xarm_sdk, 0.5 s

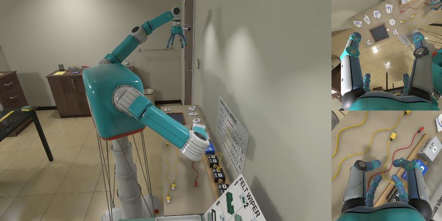R 391 -204 107, 13 47 -87, 89 -44 -10, 40, tips 0 -27 123, 27 0 123, 0 26 124, -26 0 123. L 530 217 651, 0 0 -100, 0 -100 0, 126, tips 0 73 123, 73 0 123, 0 -73 123, -73 0 123. Base. Camera -162 -1034 868, 38 81 -45, 90 -44 -4
right.set_servo_cartesian([391.4, -203.7, 106.8, -173.2, -28.6, 60.3])
right.set_gripper_position(266)
right.move_thumb(0.0, -26.6, 123.3)
right.move_index(26.5, 0.0, 123.4)
right.move_middle(0.0, 26.3, 123.6)
right.move_ring(-26.5, 0.0, 123.2)
left.set_servo_cartesian([529.9, 217.4, 651.5, 180.0, 0.1, 0.0])
left.set_gripper_position(850)
left.move_thumb(0.0, 72.7, 123.1)
left.move_index(72.8, 0.0, 123.1)
left.move_middle(0.0, -72.8, 123.1)
left.move_ring(-72.8, 0.0, 123.1)
base.move(0.0, 0.0, 0.0)

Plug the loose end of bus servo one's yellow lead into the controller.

right.set_servo_cartesian([401.4, -154.2, 102.0, -153.8, -36.6, 37.6])
right.set_gripper_position(268)
right.move_thumb(0.0, -27.0, 123.3)
right.move_index(26.1, 0.0, 123.4)
right.move_middle(0.0, 26.4, 123.6)
right.move_ring(-26.6, 0.0, 123.1)
left.set_servo_cartesian([529.9, 217.3, 651.5, 180.0, 0.0, 0.0])
